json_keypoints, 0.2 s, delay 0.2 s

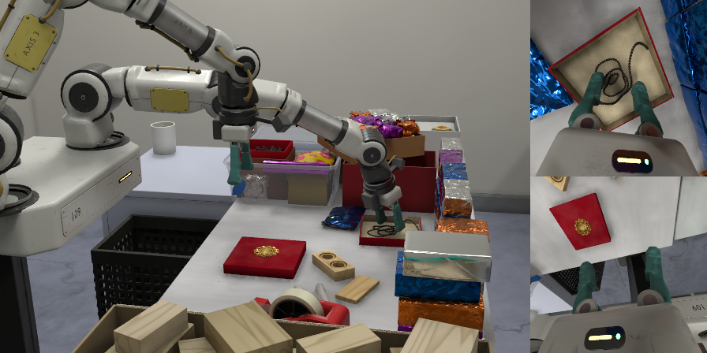R 398 62 230, 0 0 -100, 0 -100 0, 72. L 654 356 33, 23 26 -94, 75 -67 0, 40. Camera 710 -1063 605, -22 92 -31, 97 22 -2
{"right": {"points": [398.3, 62.8, 350.1, 398.1, 108.4, 229.9, 398.1, 16.4, 230.2]}, "left": {"points": [625.9, 324.9, 145.6, 676.1, 336.1, 33.2, 631.7, 375.8, 33.1]}}

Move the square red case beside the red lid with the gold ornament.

{"right": {"points": [397.9, 62.4, 350.2, 397.8, 108.2, 230.1, 397.8, 16.2, 230.3]}, "left": {"points": [608.9, 310.2, 174.1, 654.3, 316.0, 61.5, 633.9, 348.8, 61.6]}}
